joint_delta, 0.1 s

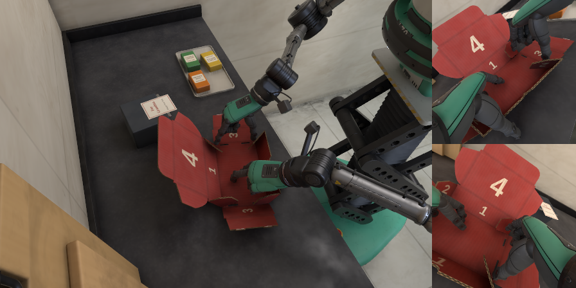R joints 40 22 -61 103 7 -74 68, 495 22 35, 7 17 -98, 100 -1 7, 63, tips 7 -6 123, 14 100 125, 6 44 74, -10 40 66, -21 39 59. L joints 21 53 -38 114 48 -49 25, 450 151 17, -8 -22 -97, -93 36 0, 96, tips 15 12 123, 24 -105 124, 3 -116 124, -10 -40 66, -21 -39 60. Torso joints 248. Base. Camera 631 572 743, -9 -61 -79, -99 15 0

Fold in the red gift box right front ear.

R497475496479489505514501t515500502i501500500m500500499r500500500l501500499 L512490488484517474492497t500500500i500499500m500523503r500500500l500500500 B500500500
